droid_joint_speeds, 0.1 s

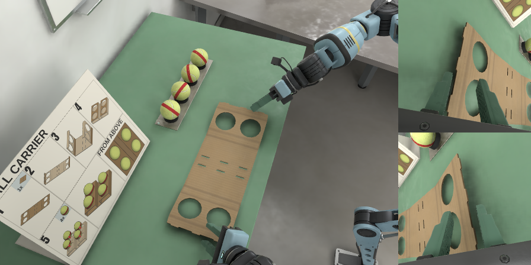R joints 108 61 -94 114 -138 34 96, 600 -218 48, 69 40 -60, -8 -79 -61, 34. L joints 103 58 -84 98 -100 29 48, 643 238 46, 60 -52 -61, -8 -79 60, 35. Torso joints 351. Base. Camera 581 549 904, 16 -58 -80, -97 -26 -1

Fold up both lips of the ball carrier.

[-0.11, -0.09, 0.04, -0.02, -0.16, 0.03, 0.11, 0.69, -0.06, -0.06, -0.01, -0.01, -0.15, -0.05, 0.12, 0.68, 0.000, 0.000, 0.000, 0.00]
